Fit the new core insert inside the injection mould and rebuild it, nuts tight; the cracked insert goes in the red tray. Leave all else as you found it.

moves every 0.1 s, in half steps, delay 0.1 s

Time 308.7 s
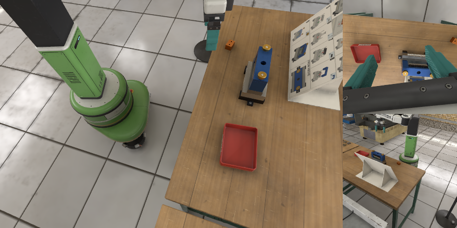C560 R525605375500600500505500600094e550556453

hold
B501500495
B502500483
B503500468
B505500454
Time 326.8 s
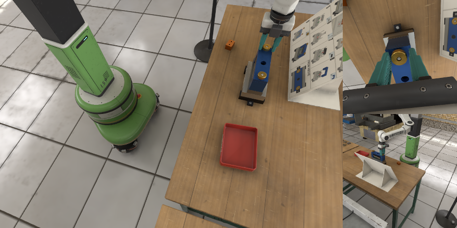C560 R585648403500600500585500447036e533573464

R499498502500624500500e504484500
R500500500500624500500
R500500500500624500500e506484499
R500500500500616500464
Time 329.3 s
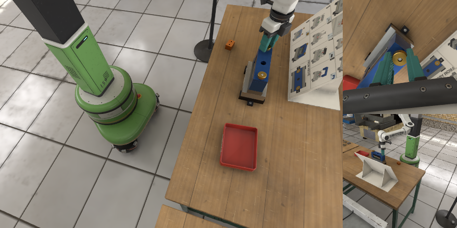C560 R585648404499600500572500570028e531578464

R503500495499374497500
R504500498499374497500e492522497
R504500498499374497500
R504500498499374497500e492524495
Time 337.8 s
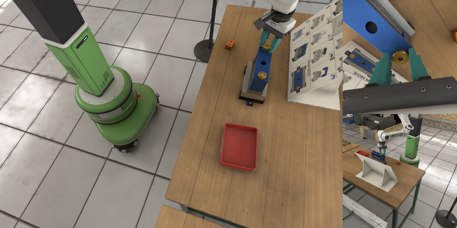C560 R585648403500600500458500591036e529584463

R500498500500624500500
R500498500500624500500
R500500500500624500500e508478503
R500498500500624500500
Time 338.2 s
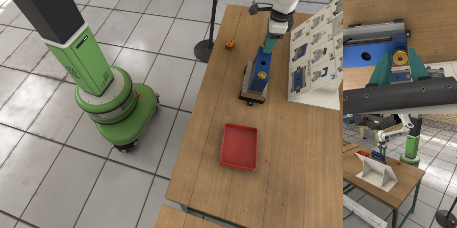C560 R585648403500600500545500590036e530579464

R500498500500624500500e508476503
R498500499500624500500
R500498500501624498500
R500498500501624498500e506480502
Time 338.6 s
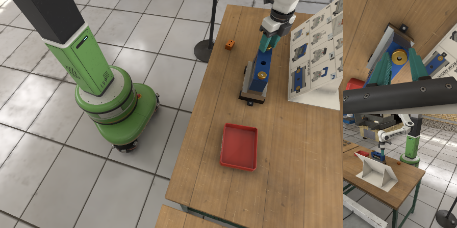C560 R585648403500600500598500522036e532575465

R500500500502624501500
R499500502502624501500
R498500499500624500500e504486500
R500498500500624500500
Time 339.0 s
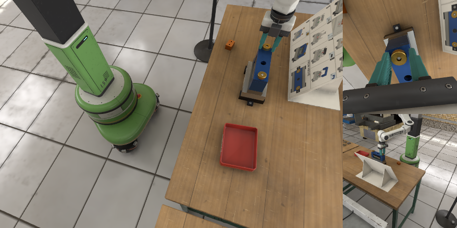C560 R585648403500600500578500438036e533572465

R500498500500624500500
R500498500500624500500e502488501
R499500502500624500500
R500500500500616500464e506482499
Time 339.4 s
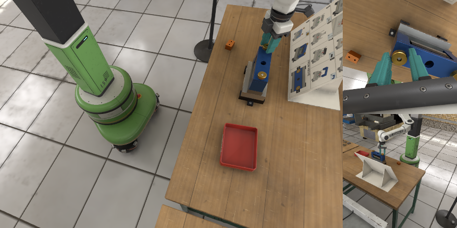C560 R585647403500600500501500400036e533569465

R498500499500574500500
R500498500500530500500
hold
hold
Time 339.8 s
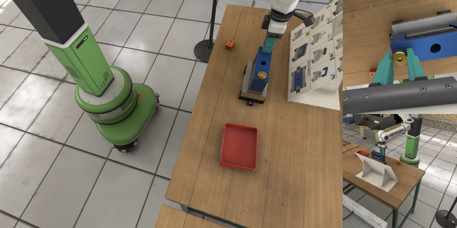C560 R585648403500600500468500405028e534568465

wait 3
R500498500500450500500
R500498500500400500500
R499498497498378499500e497510501
R499498497498376499500
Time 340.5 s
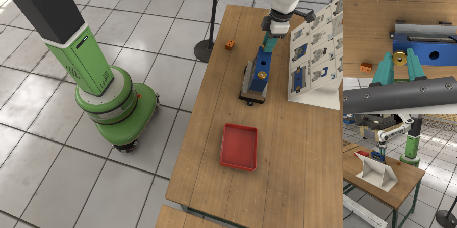C560 R585648404500600500512500401028e533569465

R499498497498376499500
R499498497498376499500e494514501
R499498497498376499500
R499498497498376499500e494514501
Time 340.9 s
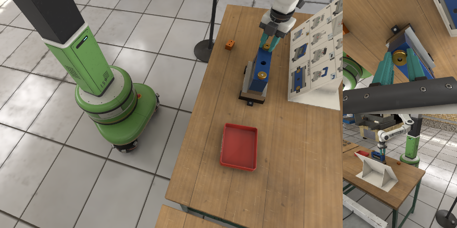C560 R585648404500600501585500447028e533572465

R501498498498376499500
R502498497498376499500e494514501
R502498497498376499500
R502498497499374497500
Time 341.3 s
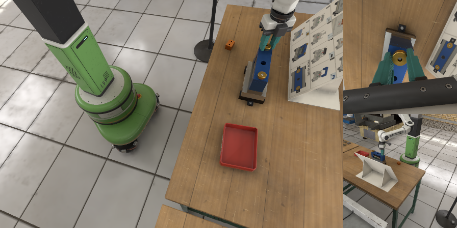C560 R585647404499600501595500532028e532575465

R502498497499374497500e493518500
R502496497499376497500
R502496497499376497500e494518498
R502496497499376497500
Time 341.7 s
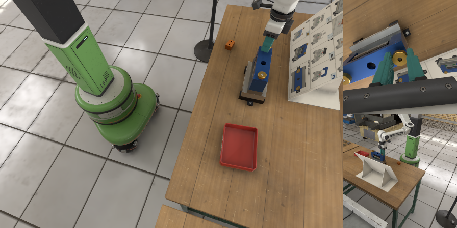C560 R585647404499600500534500594028e530580464

R504496498499376497500e494518498
R504496498499376497500
R503496499499376497500e493520496
R503498499499376497500
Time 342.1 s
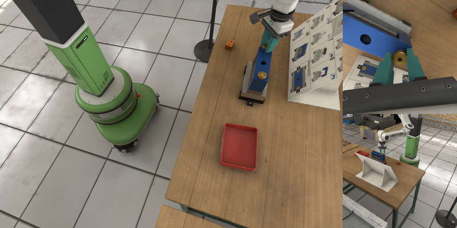C560 R585647403500600500448500586028e529584463

R503498499498376499500e492524495
R501498498498376499500
R500498500500376500500
R500498500500384500500e492524490
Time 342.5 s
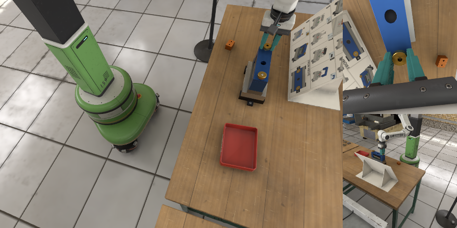C560 R585647403500600500401500514028e527590462

R500496500500424500500
R500492500501470498500
R500494500
hold
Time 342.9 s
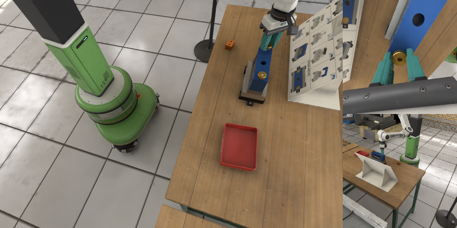C560 R585646403500600500405500470028e526591461

hold
R500488500
R500476500500506500500
R504468505500534500500
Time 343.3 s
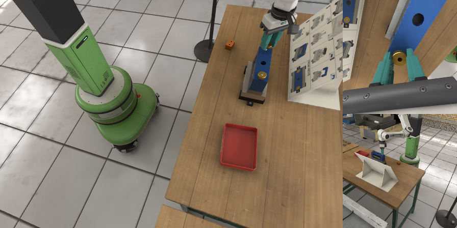C560 R585644403500600500404500471028e527590461

R510468511500566500500
R516478515500590500500e511462512
R518492516502604501500e512462510
R518502516502610501500e510470506
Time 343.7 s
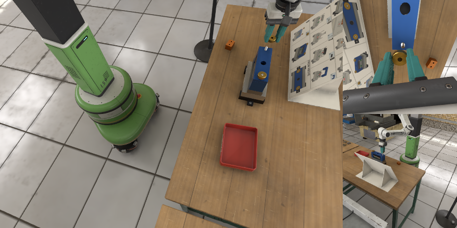C560 R588639406500600500404500529028e529583464

R516506515500612500500e506480506
R518506516500612500500e506478506
R517508518502612501500e504480505
R518508516502612501500e506480502
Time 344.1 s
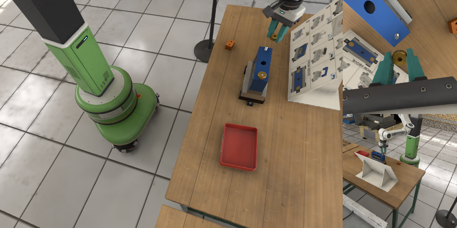C560 R592641409500600500455500589028e530579464

R516510515500612500500e504486500
R518514516501612498500e504488500
R518516516501612498500e506490499
R518522516502612501500e506494494
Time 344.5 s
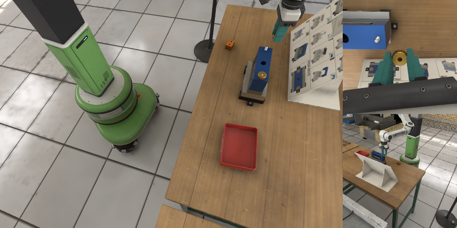C560 R596644413501600500533500594028e532576464

R517528518502612501500e505498492
R518536516502612501500e502506489
R518542516500612500500e503508488
R518552516500612500500e505512484
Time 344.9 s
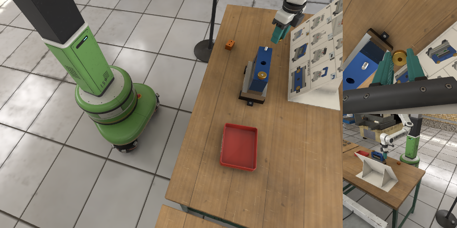C560 R600652416500600500591500542028e533577462

R517562518501608498500e505516482
R513584513501596498500
R512600510501578498500
R507604507500546500500
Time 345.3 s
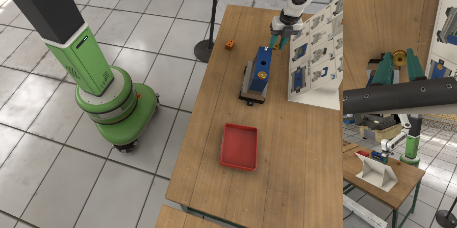C560 R603668419500600501597500475028e533583455

R503594502501518498500
R500570500
R498544499501500498522
R500518500500500500500
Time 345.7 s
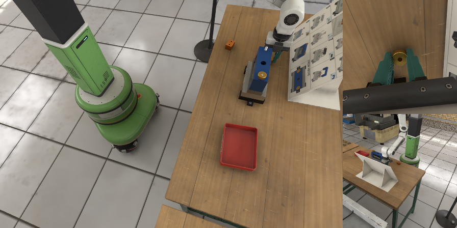C560 R603684420501600501595500467028e533591447

hold
hold
hold
R500500500
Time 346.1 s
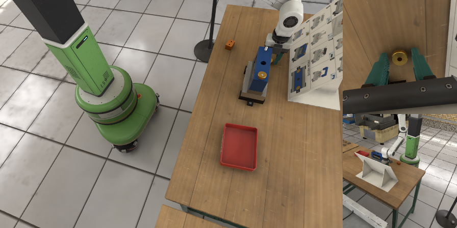C560 R603684419500600501594500467050e533591447

hold
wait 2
R500458500
R497414498500502500500e501456550
R491384487500516500500e503440559
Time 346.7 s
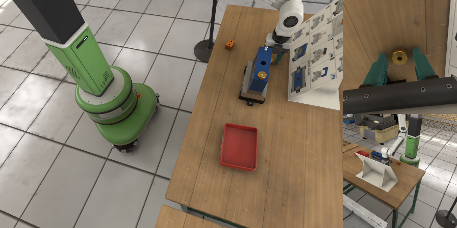C560 R603679419501600501594500467050e533587452

R480380471500532500500e506438551
R471380453499552502500
R464384441501564503500
R465404440501566503500
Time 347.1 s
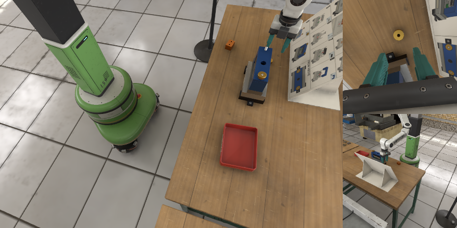C560 R599655412501600500582499443050e534575460

R465426443501562503500
R464454441499564502500e510472495
R459476434499572502500e515478484
R452488420500588500500
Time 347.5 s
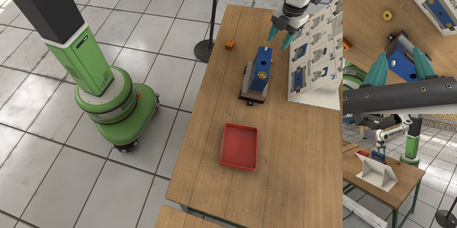C560 R592642400501600500548500412050e536569459

R444492405500600500500
R442492404500604500500
R447492412501596503500e521488456
R459494431501576503500
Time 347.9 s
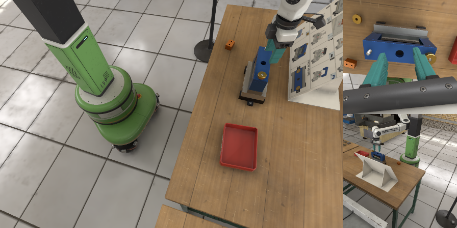C560 R580640381501600500479500402050e541567451

R471500448500556500500
R478516464500538500500
R484530476500526500500
R491542487499514502500
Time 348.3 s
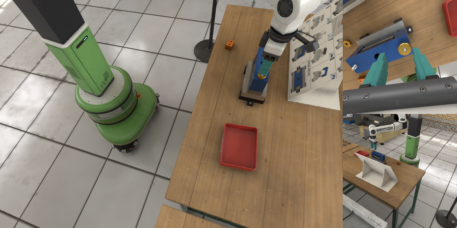C560 R574642371500600501444501417050e542569445

R498542496497506501460
R500528500498500499460
R500510500500500500460
R500500500500500500460
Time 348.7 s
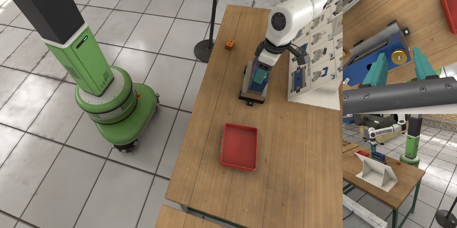C560 R574649370500600500441500419042e542572444

R500498500500500500463
hold
hold
hold
R500498500500450500500e500498500
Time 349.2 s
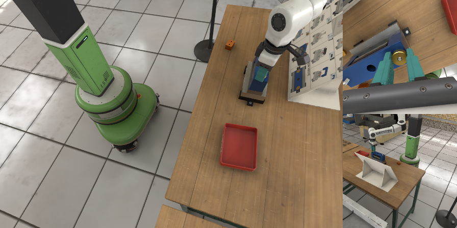C560 R574649370500600500441500420028e542572445

R500498500500400500500
R500498500500378500500
R500498500500376500500e494516501
R500498500500376500500
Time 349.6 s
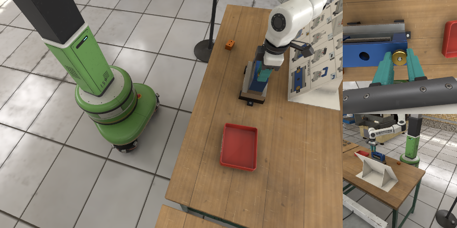C560 R574649370500600500503500400028e541575445

R500498500500376500500
R500498500500376500500e494518501
R500498500498376499500
R500498500498376499500
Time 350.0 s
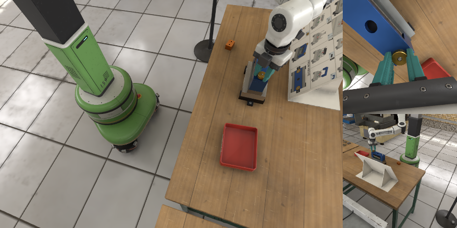C560 R574649370500600500580500440028e540579444

R499498502500376500500e492518502
R499498502498374499500
R499498502498374499500
R499498502500376500500e489526498
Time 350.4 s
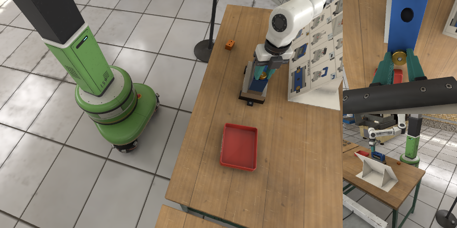C560 R574649370500600500597500525028e538584444

R499498502500376500500
R497498501500376500500e490524496
R497498501500376500500
R497498501500376500500
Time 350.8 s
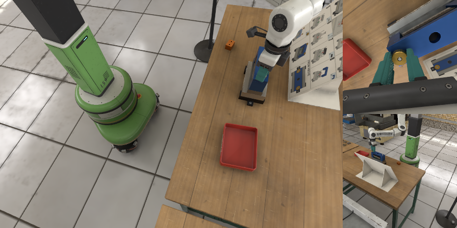C560 R574649370500600500542500591028e535589443

R497498501500376500500e485530493
R497498501498376499500
R497498501498376499500e484530492
R497498501497376501500
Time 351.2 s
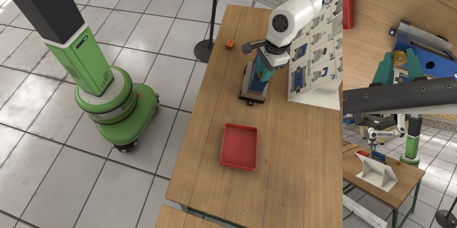C560 R574649370501600501455500589028e532596442

R498498499497376501500e483530489
R498498499497376501500
R498498499498384499510
R498498499498426499508
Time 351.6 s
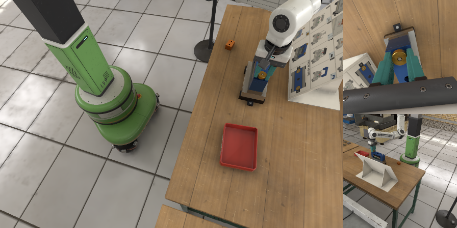C560 R574649371500600501402500522028e529602438

R498498499498472499500
hold
R500500500500508500500
R500500500500550500500e512482510
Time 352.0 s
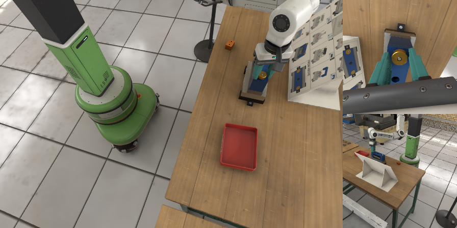C560 R574649371500600500400500500036e528604438

R498500499500594500500
R500498500500618500500e520466517
R500498500500624500500
R502498501500624500500e518464513
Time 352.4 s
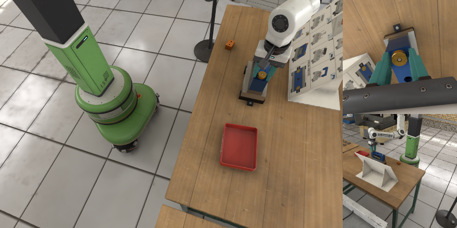C560 R574649370500600500421500562036e532597441

R500500500500624500500
R500500500500624500500
R498500499502624501500e516466508
R500498500502624501500
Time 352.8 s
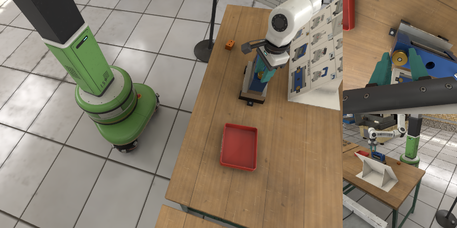C560 R574649370500600500499500600036e535591443

R500498500500624500500
R498500499500624500500e510472506
R500498500500624500500
R500498500500624500500
